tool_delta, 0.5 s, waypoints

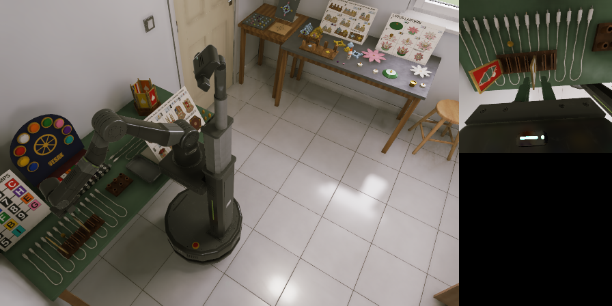R -711 1290 660, 0 100 1, 55 0 84, 23. Base. Camera 1469, 1 78 62, 100 -1 0

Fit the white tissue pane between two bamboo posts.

R501500534500500500500 B500500500
